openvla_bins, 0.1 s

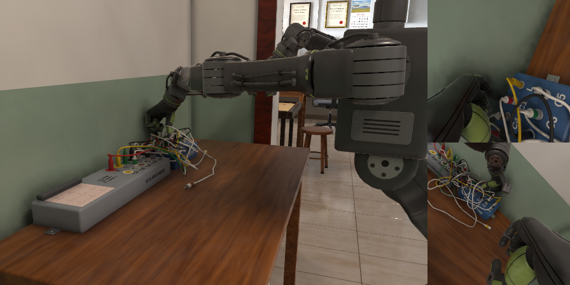R 154 -146 1170, -1 97 23, -99 -5 16, 13, tips 17 27 106, 17 67 108, 6 43 74, -10 40 66, -21 39 60. L -172 -12 1180, -15 98 10, 63 17 -75, 36, tips 16 -11 109, 15 -81 111, 7 -44 75, -10 -40 66, -21 -39 59. Base. Camera 333, 1 -97 -23

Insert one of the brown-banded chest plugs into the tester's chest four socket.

128 128 128 128 128 128 34 128 128 128 128 128 128 128 128 128 128 128 128 128 128 128 129 124 128 128 128 128 108 128 127 128 128 128 128 128 128 128 128 128 128 128 128 128 128 128 128
